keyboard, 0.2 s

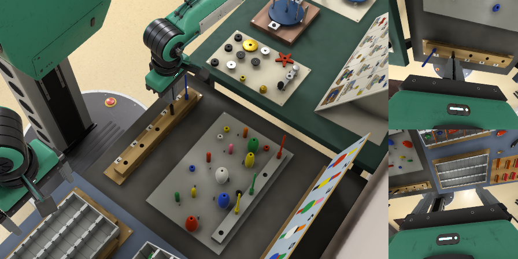R -273 734 311, 0 100 0, -61 0 -79, 110. L -74 940 679, 0 100 1, -61 1 -79, 4. Base. Camera 1797, -1 85 53, 100 2 0

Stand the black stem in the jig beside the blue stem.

L> f3 x4
